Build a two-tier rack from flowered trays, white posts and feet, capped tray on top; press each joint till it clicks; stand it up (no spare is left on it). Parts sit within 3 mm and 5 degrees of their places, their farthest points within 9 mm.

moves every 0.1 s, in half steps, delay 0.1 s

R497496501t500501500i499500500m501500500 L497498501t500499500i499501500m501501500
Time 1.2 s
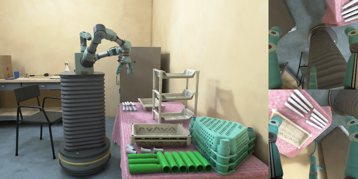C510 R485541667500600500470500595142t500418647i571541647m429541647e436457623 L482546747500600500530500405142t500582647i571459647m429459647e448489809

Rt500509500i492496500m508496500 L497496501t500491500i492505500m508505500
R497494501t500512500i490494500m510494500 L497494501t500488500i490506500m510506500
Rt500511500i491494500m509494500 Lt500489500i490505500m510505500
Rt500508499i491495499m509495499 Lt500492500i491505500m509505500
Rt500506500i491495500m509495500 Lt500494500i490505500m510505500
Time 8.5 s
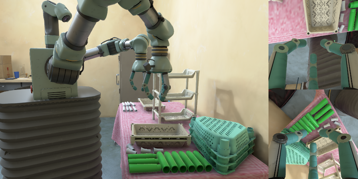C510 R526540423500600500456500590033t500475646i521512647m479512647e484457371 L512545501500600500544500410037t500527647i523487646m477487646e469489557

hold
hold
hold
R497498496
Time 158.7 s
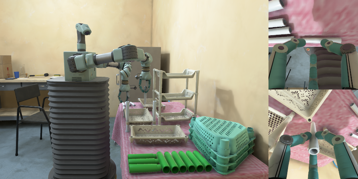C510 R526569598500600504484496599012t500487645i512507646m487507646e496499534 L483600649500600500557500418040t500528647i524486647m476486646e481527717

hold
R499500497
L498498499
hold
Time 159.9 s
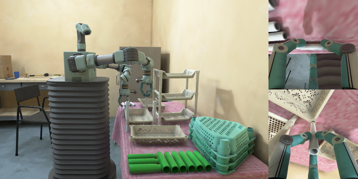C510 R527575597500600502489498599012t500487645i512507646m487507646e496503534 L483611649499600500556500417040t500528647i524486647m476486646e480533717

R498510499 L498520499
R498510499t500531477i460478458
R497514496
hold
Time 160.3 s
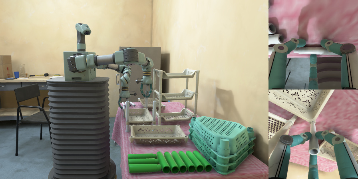C510 R527576598501600502489498599011t500488645i511507646m487508646e496504534 L483614649500600500556500417040t500528647i524486647m476486646e480535716

R497512496
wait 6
L501498498
hold
hold
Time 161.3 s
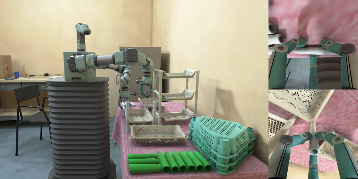C510 R527577598501600502489498599011t500488645i511507646m487508646e496504534 L484614649500600500556500417040t500528647i524486647m476486646e480535716

hold
Lm508505501
Lm511506498
Lm511506498
Rt500530479m541478458 Lm512507496
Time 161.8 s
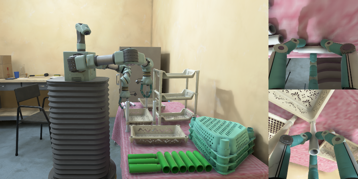C510 R527577598501600502489498599011t500488645i511507646m487508646e496504534 L484614649500600500556500417033t500528647i524486647m485491646e480535716

Lm512507496
Lm512507495
Lm513507493
Li497498499m511507493
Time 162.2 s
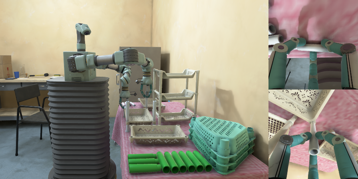C510 R527577598501600502489498599011t500488645i511507646m487508646e496504534 L483614649500600500556500417032t500529647i527488647m489493645e480535716

hold
Lt500498499m509506494
hold
hold
hold
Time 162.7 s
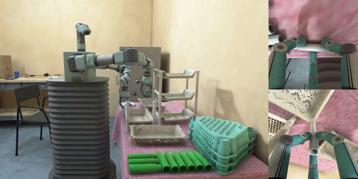C510 R527577598501600502489498599011t500488645i511507646m487508646e496504534 L484614649500600500556500417031t500529647i527488647m489494645e480535716

R496516498
R496524498
R496532498
R497534496
R497532496t500532476i461477459m540477460
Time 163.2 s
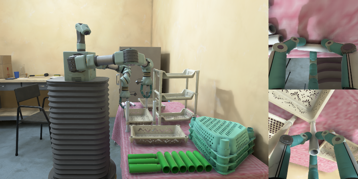C510 R527578598501600502489498599011t500488645i511507646m487508646e497505534 L483614649500600500556500417031t500529647i527488647m489494645e480535716

R497526496
hold
hold
R496510498t500518490i476486484m524486484 L501478498
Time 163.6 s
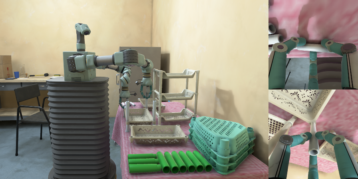C510 R527579598501600503489498599011t500488645i511507645m487507646e497506534 L483614649500600500556500417031t500529647i527488647m489494645e480535716

R496498498500500500500t500500501i499500500m501500500 L500458496498500499500
R498496499t500499500i501500500m499501500 L506440483489496495500
Rt500498500i502501500m498501500 L511432465478490491500
Rt500497499i502501499m498501499 L518426446463486488500
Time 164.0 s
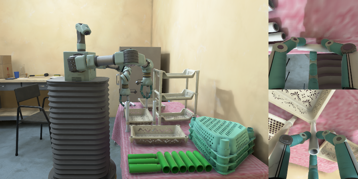C510 R527579598501600503489498599017t500485646i514508646m485509646e496505534 L485606647502600495558495419031t500529647i527488647m489494645e480532718

Rt500492500i507504500m494504500 L522420433453482486500
Rt500489500i509506500m493504500 L526418426449482486500
R496492498t500492501i507504501 L526418421447482485500
R496472498 L529420420445482486500e480518517
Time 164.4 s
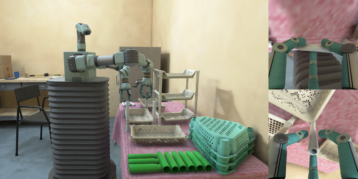C510 R527579598501600503489498599034t500475646i522513646m479512646e496505534 L489592634512594468564468430031t500529647i527488647m489494644e476533722

R498444499 L529420419444482488500e483526512
R498420499 L529418420443482489500
R496410498502498501500 L527424424445484493500
R490418497508486502500 L518444446461488494500
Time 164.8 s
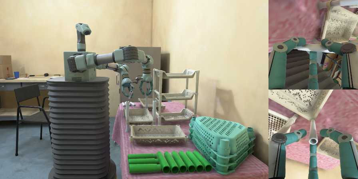C510 R527566598501600503488497599036t500474646i522513647m478513646e495498533 L495577618523576439568443455031t500529647i527488647m489494644e474538723

R483434494518472504500
R470458489526454506500
R460474487535444506500
R455488487540436504500
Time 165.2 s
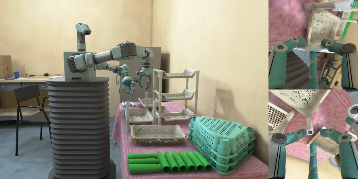C510 R523559597496599516467484593036t500474646i522513647m478513646e492497525 L496575616525572435569440459031t500529647i527488647m489494644e473540723

R455492487545436500500
R455490487547436496500
R455486487546436492500
R455484487548438488500
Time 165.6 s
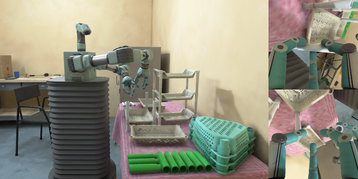C510 R514557595486590540432462563036t500474646i522513647m478513646e488505512 L496575616525572435568440459031t500529647i527488647m489494644e473540723

R454486488549440487500
R453486488551442483500
R451488491550446480500
R458494499546456480500
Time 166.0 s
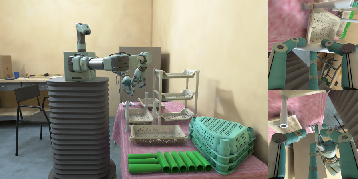C510 R506555594478577559413457524036t500474646i522513647m478513646e482514501 L496575616525572435568440459031t500529647i527488647m489494644e473540723

R466504505537466485500
R480506508523480489500
hold
hold
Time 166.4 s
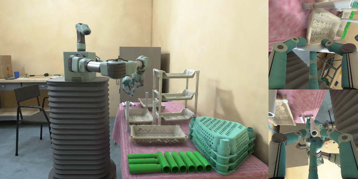C510 R503555595475570567409460508036t500474646i522513647m478513646e479521498 L496575616525572435568440459031t500529647i527488647m489494644e473540723

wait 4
R497498501
L496498500
hold
hold
hold
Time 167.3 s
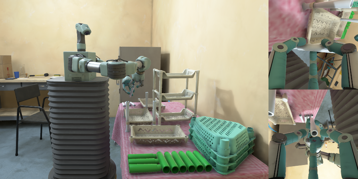C510 R503555595475570567409460508036t500474646i522513647m478513646e479521498 L496575616525572435568440459031t500529647i527488647m489494644e473540723

R489508508501504494500
R481516515503510490500
R478528527
R479534537503506495500 L498498499
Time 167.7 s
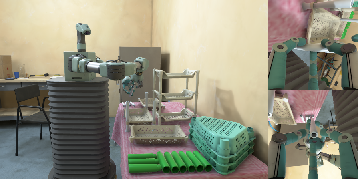C510 R501558597481571568408463511036t500474646i522513647m478513646e478522497 L496575616525572435568440459031t500529647i527488647m489494644e473540723

R485540544
R488542543
R489528530
R492514516
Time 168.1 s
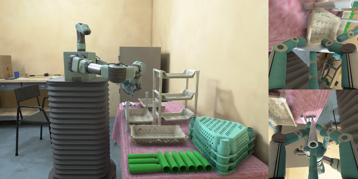C510 R499565604482570569407464512036t500474646i522513647m478513646e480527500 L496575616525572435569440459031t500529647i527488647m489494644e473540723

hold
hold
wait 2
Rt500504500i496497500m504498500
R497500501
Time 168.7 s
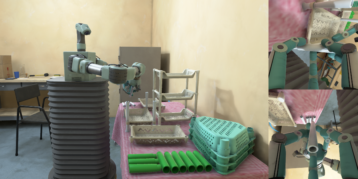C510 R499566605482570569407464512035t500475646i522513647m478513646e480527501 L496575616525572435568440459031t500529647i527488647m489494644e473540723

Rt500504500i496497500
Rt500504500i495498500m504498500
Rt500504500i495498500
Rt500504500i495498500m504498500
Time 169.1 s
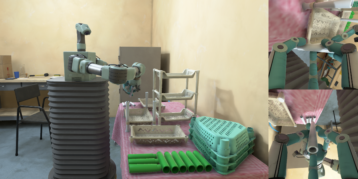C510 R499566605482570569407464512023t500480646i516510647m483510646e480527501 L496575616525572435568440459031t500529647i527488647m489494644e473540723

Rt500504501i495497500m504498501
Rt500504501i495497500
Rt500499500i495497500m504497500
Rt500499499i500500499m503498499
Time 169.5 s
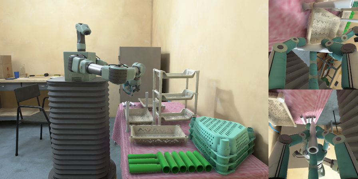C510 R499566605482570569407464512017t500482647i513507648m486508647e480527501 L496575616525572435568440459031t500529647i527488647m489494644e473540723

Rt500516492i482489488m518489489
Rt500530482i467481472m533482473
Rm532482473 Lt500499500i498499500m505503498
Rt500527484 L497496501t500499500i501500500m501500500
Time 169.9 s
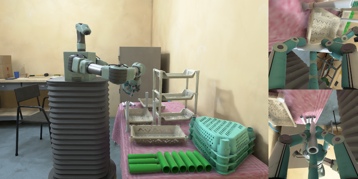C510 R499566605482570569407464512012t500485646i511507646m488508646e480527501 L496575616525572435568440459032t500529647i527488647m489494645e473540723

Rt500526484 Lt500501500i502499500m499499500
Rm531481474 Lt500503500i503498500m498498500
L497498501t500504500i503497500m498499500
Li502498500
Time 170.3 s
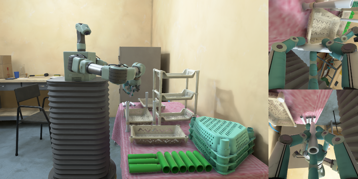C510 R499566605482570569407464512012t500486646i511507646m488508646e480527501 L496575616525572435568440459038t500533647i530487647m487492645e473540723

Lt500501500i499499500m497498500
Lt500497500i497500500m489494501
L496488509i496499500m489494501
L490472524m491495501
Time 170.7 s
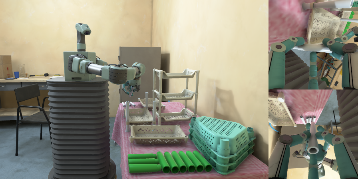C510 R499566605482570569407464512012t500486646i511508646m488508646e480527501 L496574616525572435568440459042t500531647i529486647m479488646e473540723

R499492497 L495468547503494508500
R499486488 L512484571506484519500
R492484480487500496500 L531504589511472532500
R479490476464500491500 L549520603514462538500
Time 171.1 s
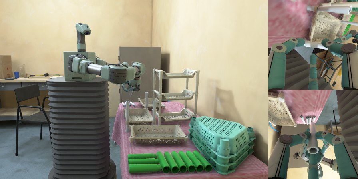C510 R499565603482571568407465513012t500486646i511508646m488508646e480526500 L498572627523576439577447463044t500530647i527485647m475486646e468535730

R463496475443498485500 L556526608517456542500
R454504475429500480500e541388561 L558530612520452541500
R450508475424500478500t500529481i465479468m534480469e545380580 L560530613520450541500
R447512471421500479500t500532478i462477463m537478464e546386601 L560532613522448538500i499500500
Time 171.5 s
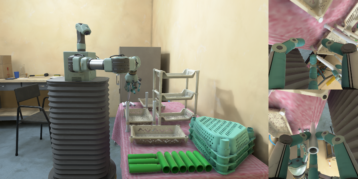C510 R491566598491594532404483523012t500486646i511508646m488508646e486509508 L509578648517588455596475486044t500530647i527485647m475485646e463531735

R453516474431500481500t500534475i460476457m540477459 L560530613522448536500
R466524479445500484500 L558532612524446532500
R478524487463500488500t500534475 L559532610525446530500
Rt500530480i464478465m536479467 L560532608527444527500
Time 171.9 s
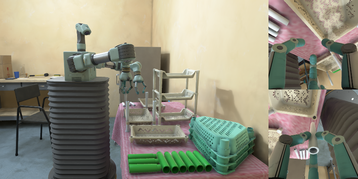C510 R486570594499600503403499526012t500486645i511508646m488508646e492497524 L518583666511595470599492511043t500530647i526485647m475485646e464528735

Rt500525485i469480474m531482475 L560532608526444524500
L560530608528442521500
L559530610529442519500
L559530610530442517500
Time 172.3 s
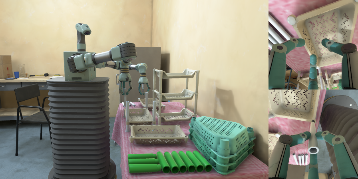C510 R486571593501600500403501526012t500486646i511507646m488508646e492496526 L530590688503599490588502547043t500530647i526485647m475485646e468526732

L548526591525452512500
L529514555517472506500
hold
hold
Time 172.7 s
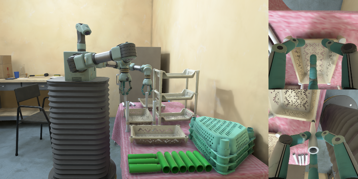C510 R486571594500600500403500526012t500486646i511507646m488508646e492496526 L535593698500600499579501561043t500530647i526485647m475485646e472526728

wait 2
L498498499
hold
R497500496
hold
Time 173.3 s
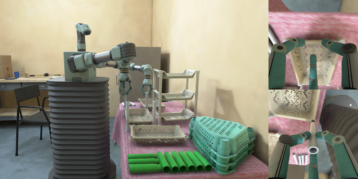C510 R486571594500600500403500526012t500486646i511507646m488508646e492496526 L535593698500600499579500561043t500530647i526485647m475485646e472526728

hold
hold
R499508497499500502500
R498516499496500503500
R498520499
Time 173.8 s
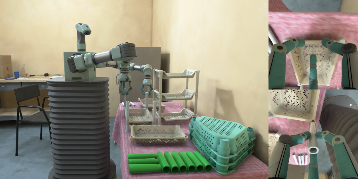C510 R486572593500600500403500526012t500486646i511507646m488508646e493497526 L535593698500600499579500561043t500530647i526485647m475485646e472526728

R498518499
R498514499
R498510499
R496508498
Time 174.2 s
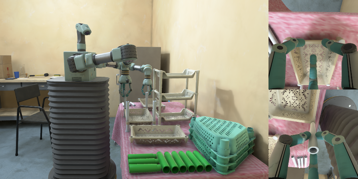C510 R486575593499600498403500526012t500486646i511507646m488508646e493499527 L535593698500600499579500561043t500530647i526485647m475485646e472526728

R497510496
R497512496
R499514497t500527483i467480471m533482473
Rt500531480i463478466m536480468
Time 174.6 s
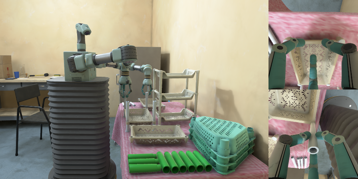C510 R486576594499600498403500526012t500486646i511508646m488508646e494500527 L535593698500600499579500561043t500530647i526485647m475485646e472526728

Rt500533476i461477460m538478462
R497508496t500534475i460476458m540477460
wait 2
R497514496
R497522496 L499496497
